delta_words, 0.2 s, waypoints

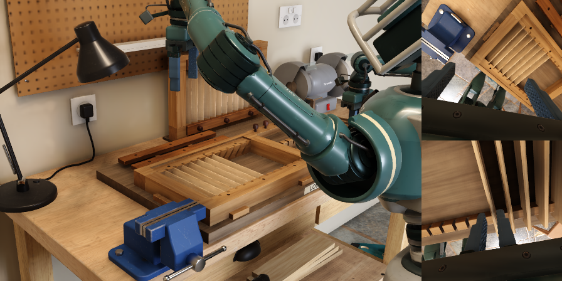R 464 525 1512, -1 100 -1, 72 1 69, 17. L -53 274 1099, 0 100 0, 28 0 96, 110. Base. Camera 621, 1 36 93, 100 -2 0

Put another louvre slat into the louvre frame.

R right 2 down 17 away 2 tipaway 0 L right 0 B500500500
